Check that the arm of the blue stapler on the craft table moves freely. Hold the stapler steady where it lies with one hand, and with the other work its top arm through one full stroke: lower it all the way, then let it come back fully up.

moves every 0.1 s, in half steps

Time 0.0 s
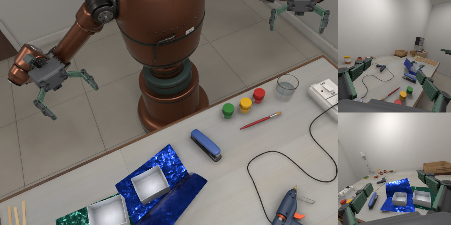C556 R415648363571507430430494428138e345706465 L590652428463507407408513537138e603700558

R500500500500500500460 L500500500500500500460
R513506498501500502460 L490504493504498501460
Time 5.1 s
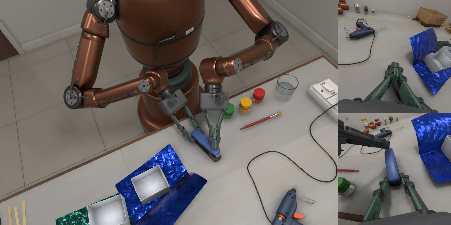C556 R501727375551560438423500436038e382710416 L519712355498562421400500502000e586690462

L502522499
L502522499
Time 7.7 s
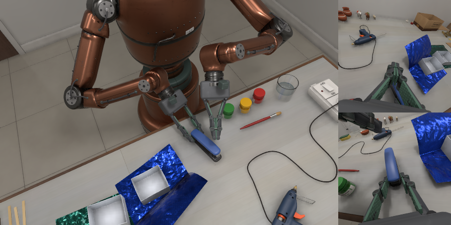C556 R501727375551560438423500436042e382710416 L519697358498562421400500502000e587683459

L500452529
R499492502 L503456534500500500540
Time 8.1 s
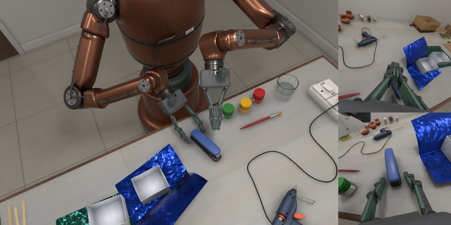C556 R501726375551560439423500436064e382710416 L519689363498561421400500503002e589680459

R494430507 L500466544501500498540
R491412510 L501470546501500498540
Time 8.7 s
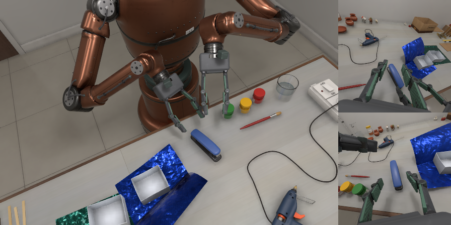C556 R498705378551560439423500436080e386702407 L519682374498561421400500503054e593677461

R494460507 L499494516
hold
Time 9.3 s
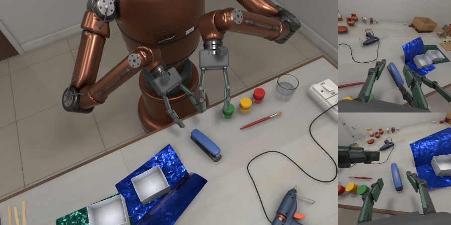C556 R498700378551560439423500436080e388700404 L519681376498561421400500503060e593677461

hold
L500500500
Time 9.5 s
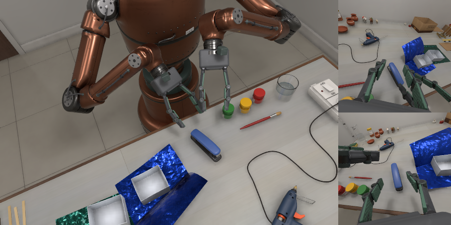C556 R498700378551560438423500436080e388700404 L519681376498561421400500503060e593677461

hold
hold
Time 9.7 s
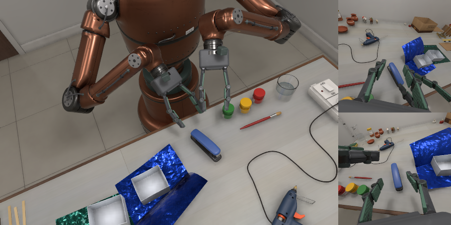C556 R498700378551560438423500436080e388700404 L519681376498561421400500503060e593677461

hold
hold
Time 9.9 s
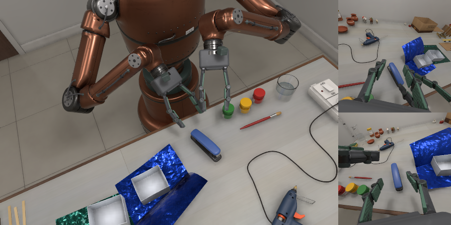C556 R498700378551560438423500436080e388700404 L519681376498561421400500503060e593677461

hold
hold
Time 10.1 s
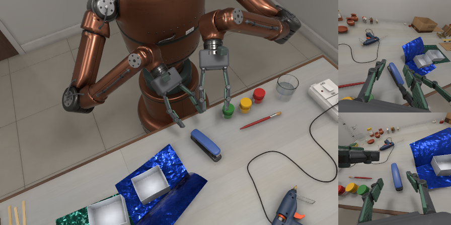C556 R498700378551560438423500436080e388700404 L519681376498561421400500503060e593677461

hold
hold
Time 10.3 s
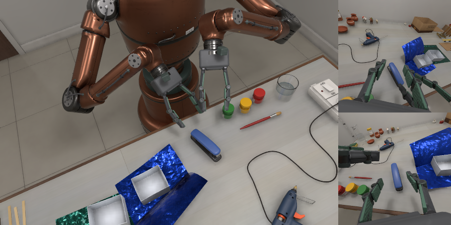C556 R498700378551560438423500436080e388700404 L519681376498561421400500503060e593677461

hold
hold
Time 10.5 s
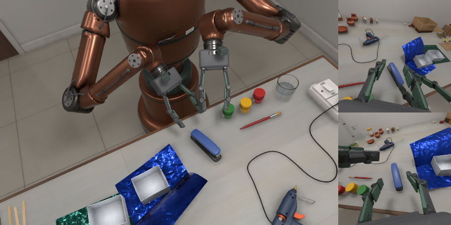C556 R498700378551560438423500436080e388700404 L519681376498561421400500503060e593677461

hold
hold
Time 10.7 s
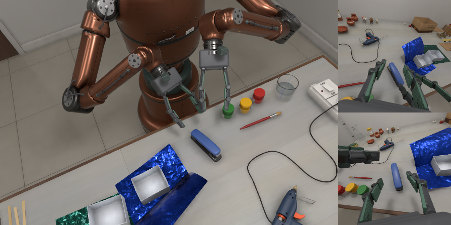C556 R498700378551560438423500436080e388700404 L519681376498561421400500503060e593677461

hold
hold
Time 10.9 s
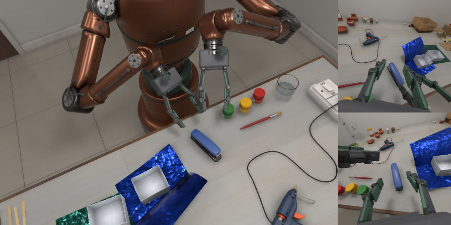C556 R498700378551560438423500436080e388700404 L519681376498561421400500503060e593677461

hold
hold
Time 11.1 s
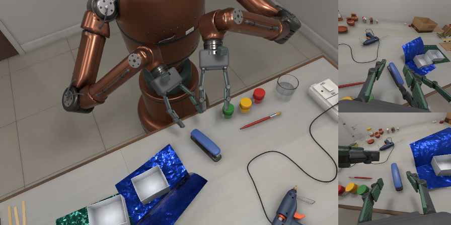C556 R498700378551560438423500436080e388700404 L519681376498561421400500503060e593677461

hold
hold
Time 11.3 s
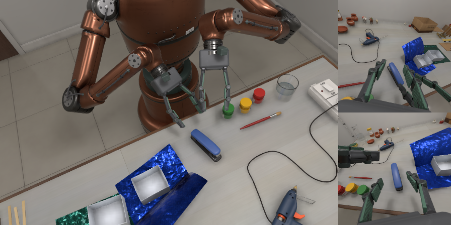C556 R498700378551560438423500436080e388700404 L519681376498561421400500503060e593677461

done
